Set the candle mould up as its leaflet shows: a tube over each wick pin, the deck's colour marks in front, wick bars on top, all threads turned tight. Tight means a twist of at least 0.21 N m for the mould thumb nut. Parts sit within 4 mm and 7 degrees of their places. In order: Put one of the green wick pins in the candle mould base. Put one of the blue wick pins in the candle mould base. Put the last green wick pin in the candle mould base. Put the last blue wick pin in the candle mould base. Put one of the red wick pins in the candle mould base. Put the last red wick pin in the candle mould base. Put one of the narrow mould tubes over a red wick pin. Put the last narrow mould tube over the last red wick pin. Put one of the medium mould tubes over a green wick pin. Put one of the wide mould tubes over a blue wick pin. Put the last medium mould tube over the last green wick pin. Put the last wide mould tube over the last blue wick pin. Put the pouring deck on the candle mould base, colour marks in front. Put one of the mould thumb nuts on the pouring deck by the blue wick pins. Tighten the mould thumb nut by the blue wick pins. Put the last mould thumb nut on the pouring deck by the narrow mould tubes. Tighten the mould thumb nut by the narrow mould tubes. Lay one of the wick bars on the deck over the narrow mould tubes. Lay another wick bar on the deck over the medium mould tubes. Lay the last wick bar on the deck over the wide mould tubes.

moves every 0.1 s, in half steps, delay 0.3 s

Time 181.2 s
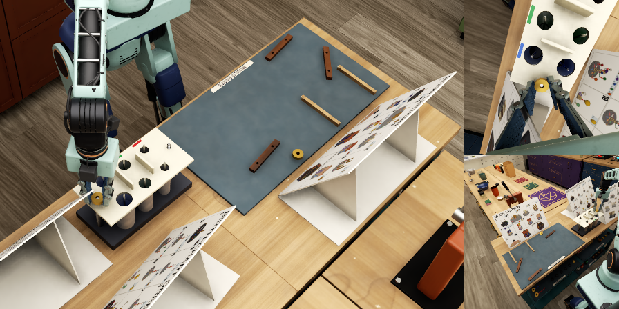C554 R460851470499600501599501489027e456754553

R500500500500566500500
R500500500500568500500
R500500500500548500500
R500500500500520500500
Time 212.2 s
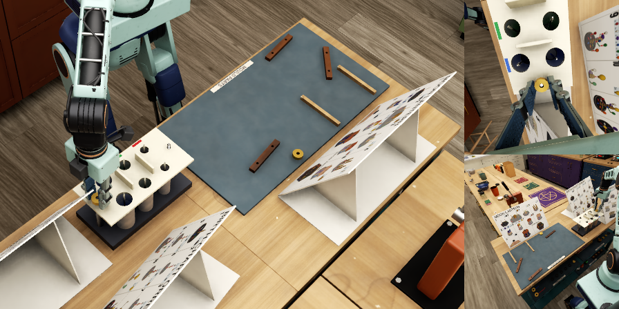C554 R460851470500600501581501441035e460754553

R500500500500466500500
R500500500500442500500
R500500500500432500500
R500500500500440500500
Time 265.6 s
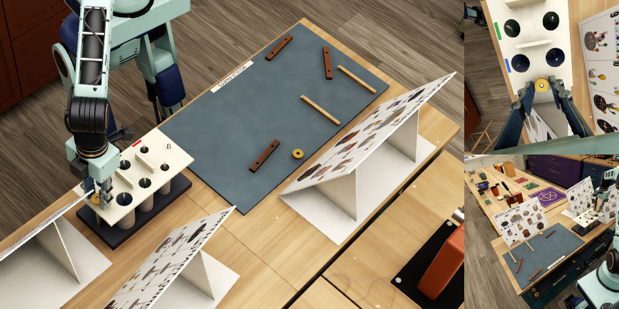C554 R460851470499600500581501441036e459754553

R500500500500442500500
R500500500500434500500
R500500500500440500500
R500500500500466500500
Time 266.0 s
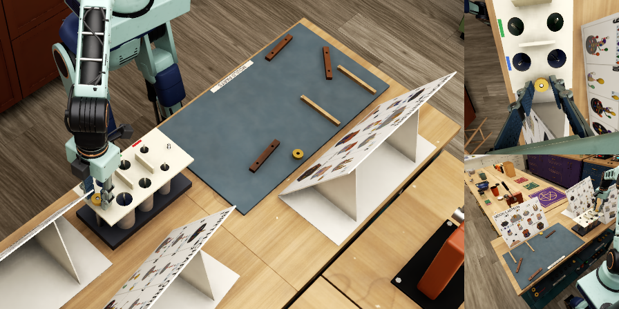C554 R460851470499600500590501457036e458754553

hold
hold
R500498500500500500485
hold
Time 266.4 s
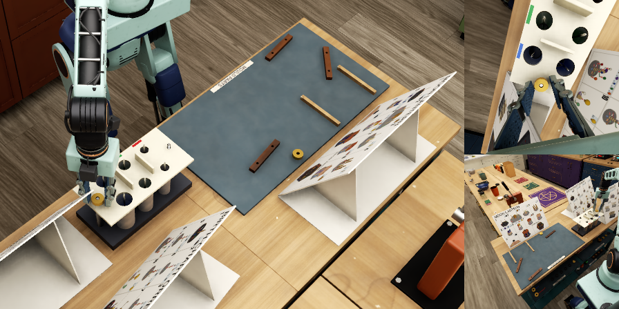C554 R460851470499600500599501490036e456754553

hold
hold
R500500500500510500500
R500500500500536500493
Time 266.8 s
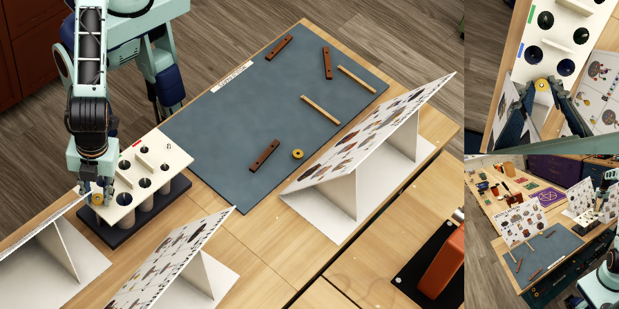C554 R460851470499600500599501490027e456754553

R500500500500558500504
R500500500500566500500e522498499
R500500500500560500500
R500500500500536500500
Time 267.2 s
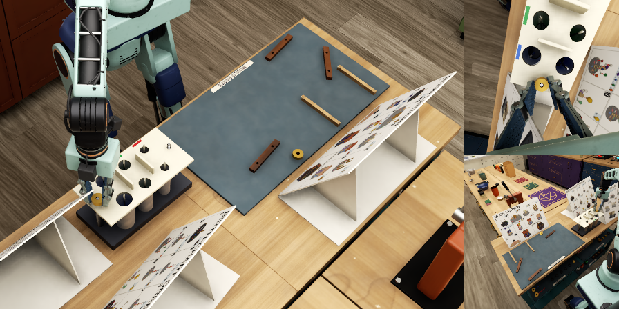C554 R460851470499600500596501472027e457754553

hold
hold
hold
hold
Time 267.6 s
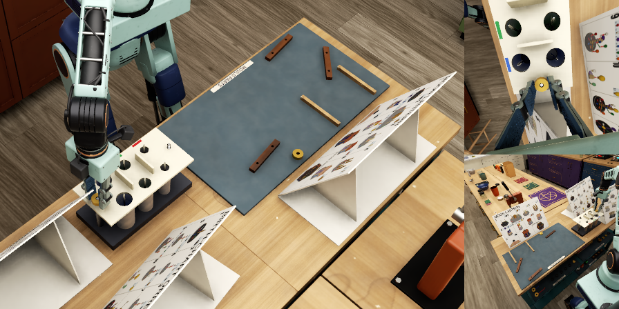C554 R460851470499600501581501441027e460753553

R500500500500500500510
R500500500500500500509
hold
hold
R500500500500490500500
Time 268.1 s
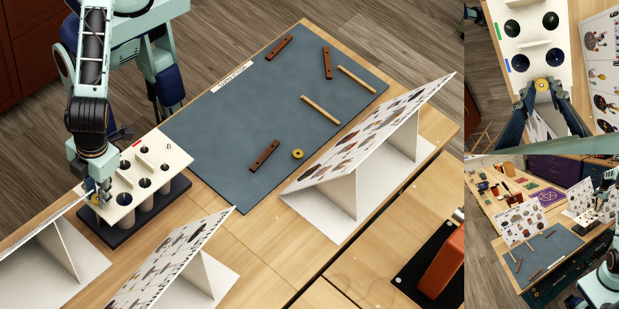C554 R460851470499600501581501441034e460753553

R500500500500464500500
R500500500500442500500
R500500500500432500500
R500500500500440500500
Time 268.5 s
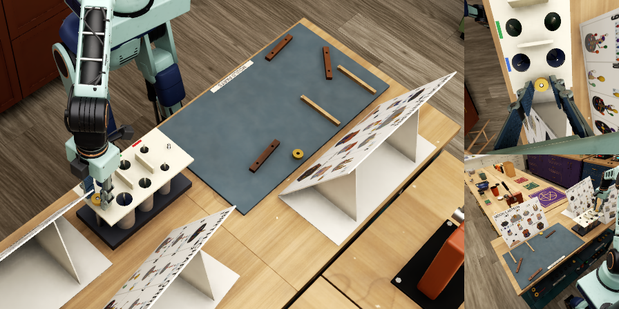C554 R460851470499600501587501451036e459753553

R500500500500466500500
hold
hold
R498500500500502500484
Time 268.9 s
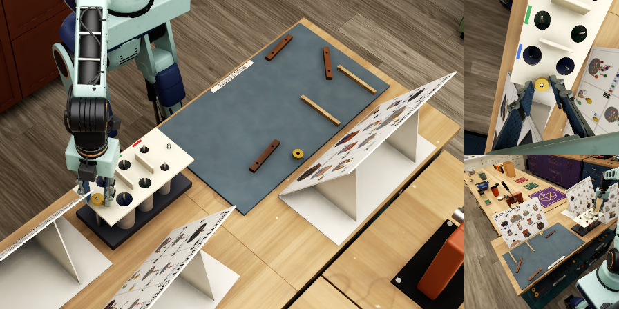C554 R460851470499600501599501489036e456754553

hold
R500500500
hold
hold
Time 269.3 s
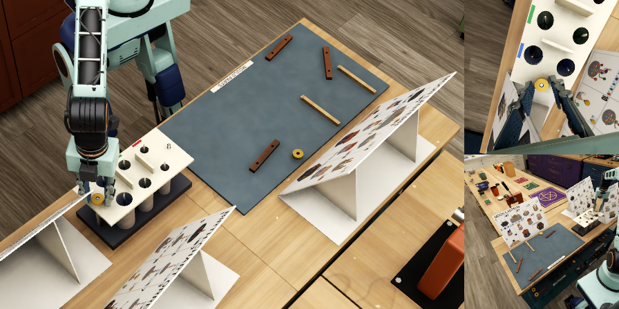C554 R460851470499600501599501489028e456754553

R500500500500520500500
R500500500500548500504
R500500500500566500500
R500500500500570500500
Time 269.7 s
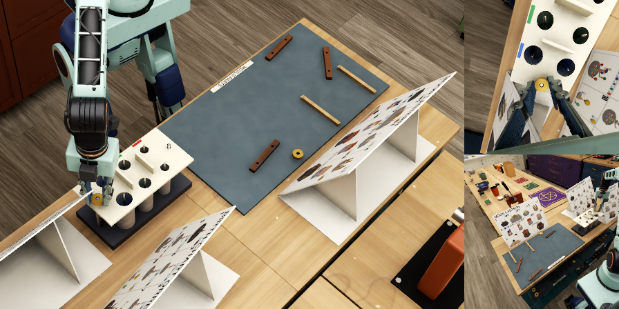C554 R460851470499600501599501484027e457754553

R500500500500548500500
R500500500500518500500
R500500500500504500500
hold
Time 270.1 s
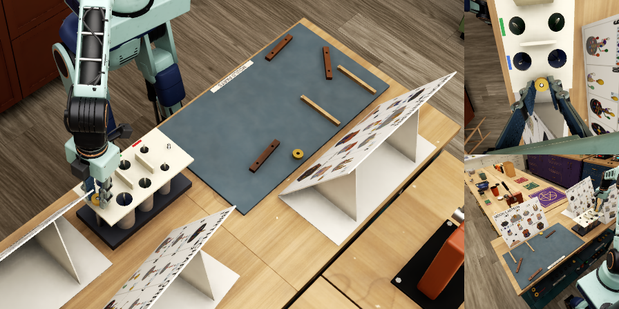C554 R460851470499600501582501442027e459754553

R500500500500500500510
R500500500500500500509
hold
hold
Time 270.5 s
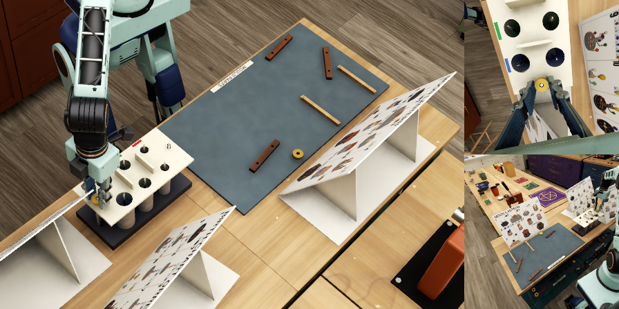C554 R460851470499600501581501441028e459754553

R500500500500498500500
R500500500500478500500
R500500500500452500500
R500500500500436500500
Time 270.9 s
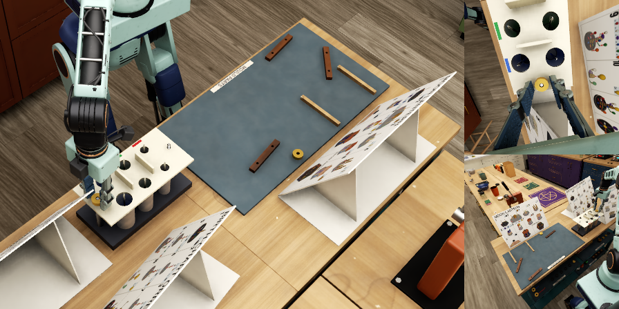C554 R460851470499600501581501441036e459754553

R500500500500432500500
R500500500500452500500
hold
hold
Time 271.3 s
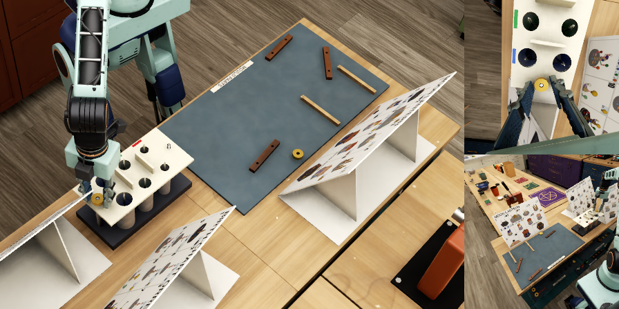C554 R460851470499600501598501481036e456754553

R500500500500500500484
hold
hold
hold
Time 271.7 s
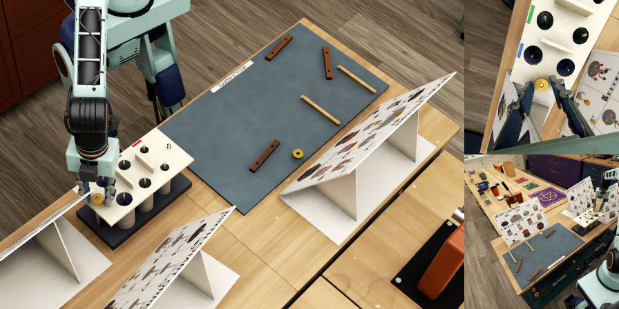C554 R460851470499600501599501490036e456754553

hold
R500500500500522500500
R500500500500550500500
R500500500500564500500
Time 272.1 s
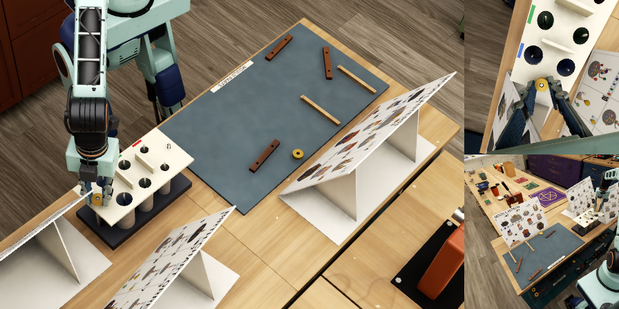C554 R460851470499600501599501490025e456754553

R500500500500566500500
R500500500500548500500
hold
R500500500500504500500
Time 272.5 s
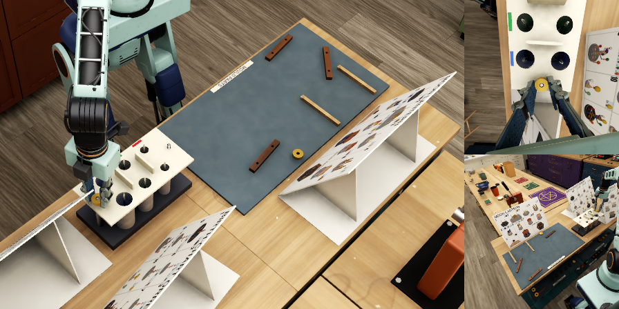C554 R460851470499600501586501448025e459754553

Re508500500
hold
hold
R500500500500500500510
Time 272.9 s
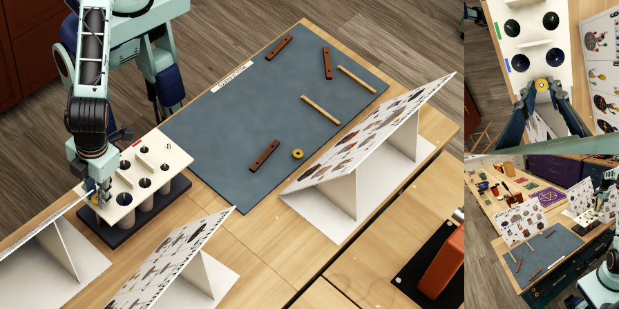C554 R460851470499600501581501441025e460754553

hold
hold
hold
R500500500500498500500
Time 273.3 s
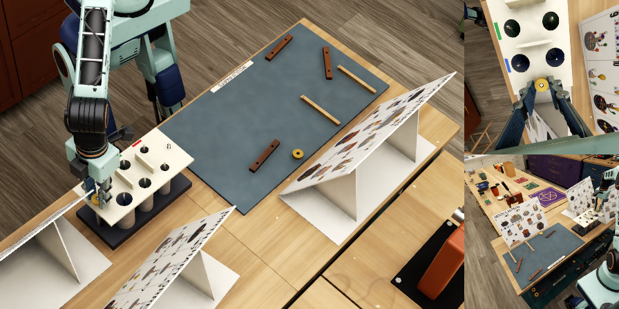C554 R460851470499600501581501441036e460754553

R500500500500478500500
R500500500500452500500
R500500500500436500500
R500500500500432500500
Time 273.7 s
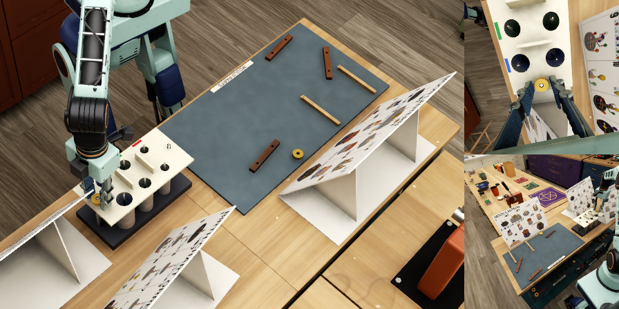C554 R460851470499600501585501447036e460754553

R500500500500452500500
hold
hold
R500500500500500500485
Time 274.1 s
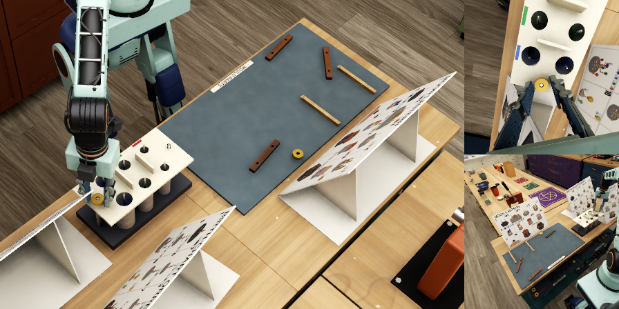C554 R460851470499600501599501488036e457754553

hold
hold
hold
R500500500500502500500
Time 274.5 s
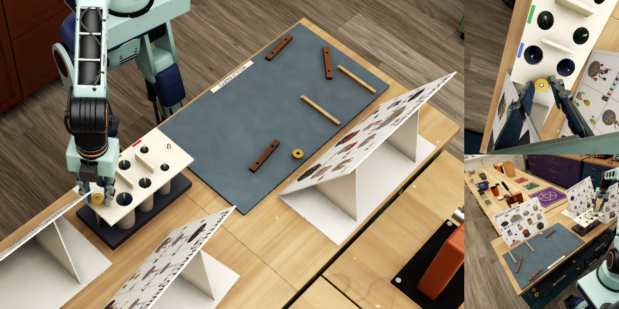C554 R460851470499600501599501490027e456754553

R500500500500522500493
R500500500500548500504
R500500500500566500500
R500500500500568500500
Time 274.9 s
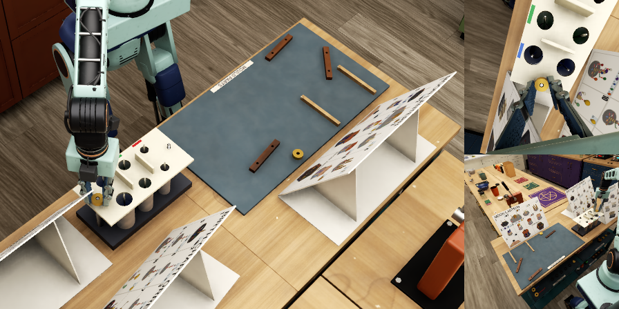C554 R460851470499600501599501484027e457754553

R500500500500548500500
hold
hold
hold
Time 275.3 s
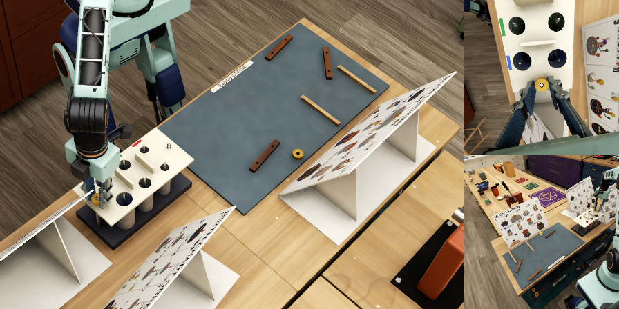C554 R460851470499600501582501442027e460754553

R500500500500500500500
hold
hold
R500500500500500500510
R500500500500500500509
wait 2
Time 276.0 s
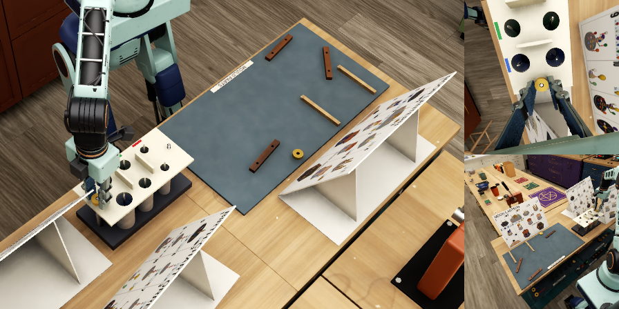C554 R460851470499600501581501441030e460754553

R500500500500492500500
R500500500500466500500
R500500500500442500500
R500500500500432500500
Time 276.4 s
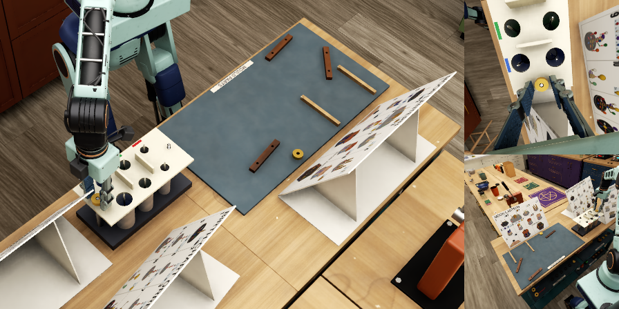C554 R460851470499600501582501443036e459754553

R500500500500438500500
R500500500500466500500
hold
hold
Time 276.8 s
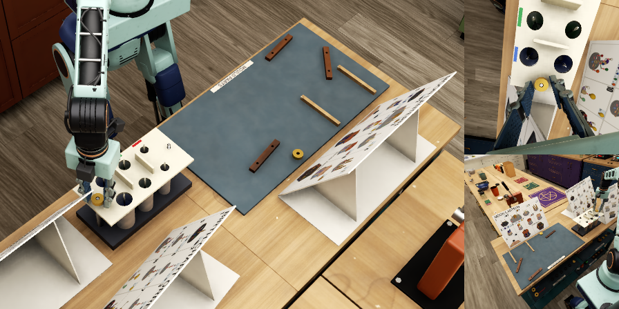C554 R460851470499600501599501485036e456754553

R500500500500500498484
hold
hold
hold
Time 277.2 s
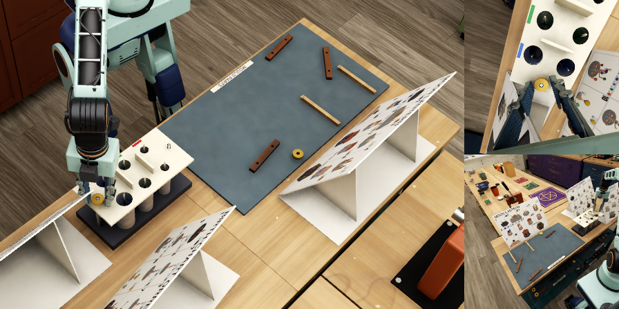C554 R461851470500600501599500490036e456754553

hold
hold
R500500500500510500504
R500500500500536500500
R500500500500558500500
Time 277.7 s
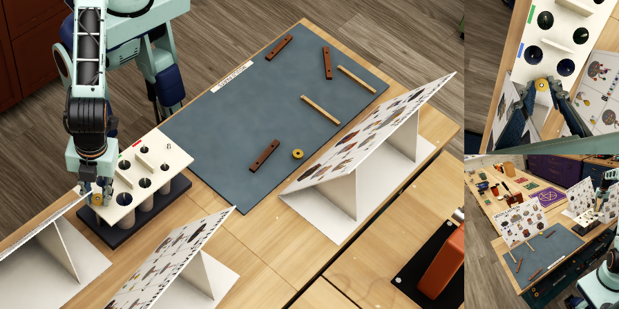C554 R460851470500600501599500490027e456754553

R500500500500566502500
R500500500500560502500
R500500500500536500500
hold
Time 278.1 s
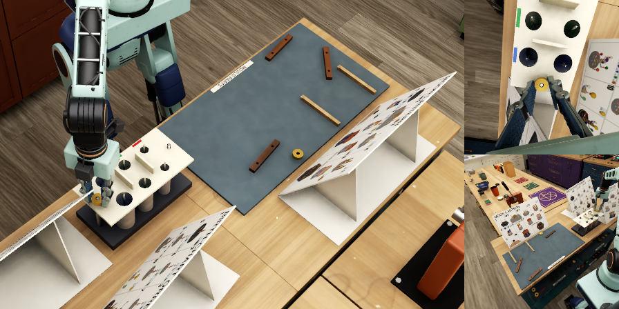C554 R460851470500600501592500460027e458754553

hold
R500500500500500500510
R500500500500500500509
hold
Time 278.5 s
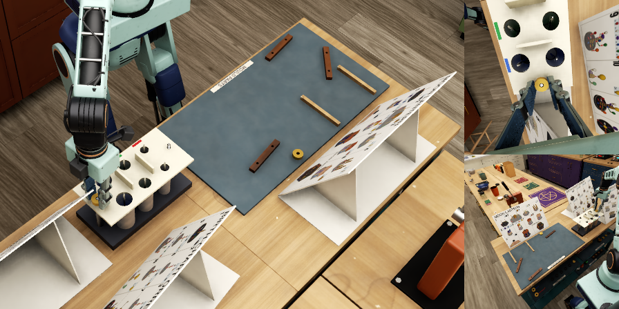C554 R460851470500600501581501441027e459754553

hold
R500500500500498500500
R500500500500478500500
R500500500500452500500
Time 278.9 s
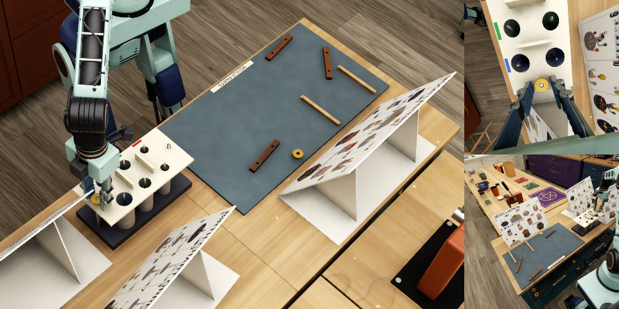C554 R460851470500600501581501441036e459754553

R500500500500436500500e492500500
R500498500500432500500
R500498500500452500500
R500500500500480500500
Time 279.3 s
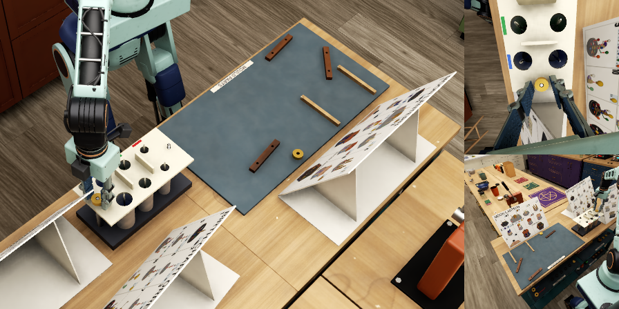C554 R460851470500600501592501462036e458754553

hold
hold
R500500500500500500484
hold
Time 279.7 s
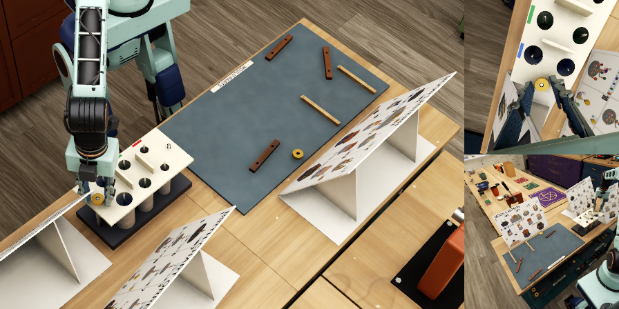C554 R460851470499600501599501490036e456754553

hold
hold
R500500500500502500500
R500500500500522500500
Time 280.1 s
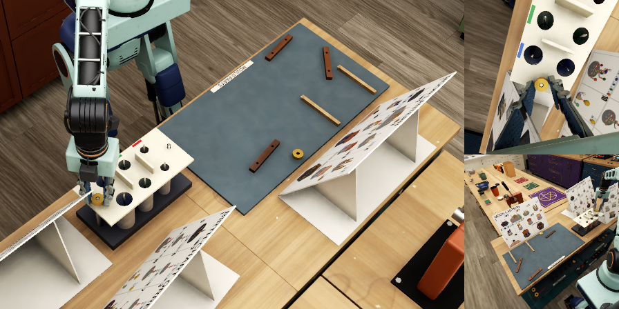C554 R460851470499600501599501490026e456754553

R500500500500550500500
R500500500500564500500
R500500500500566500500
R500500500500548500500
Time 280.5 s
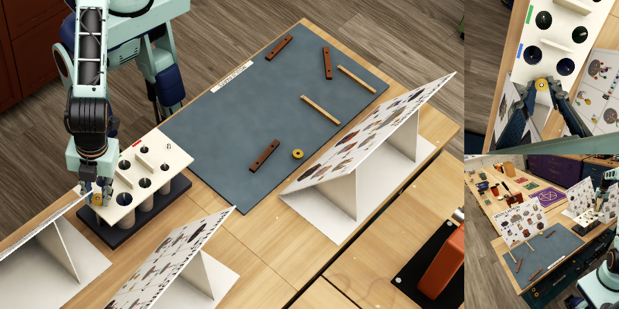C554 R460851470499600501597501478025e458754553

hold
R500500500500504500500
hold
R500500500500500500510
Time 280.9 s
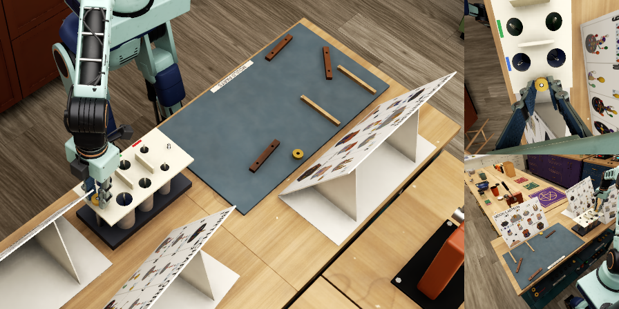C554 R460851470499600501581501442025e460754553

hold
hold
hold
hold
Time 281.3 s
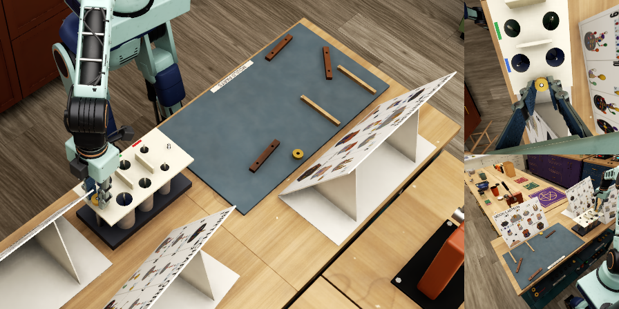C554 R460851470499600501581501441030e460754553

R500500500500480500500
R500500500500450500500
R500500500500434500500
R500500500500432500500
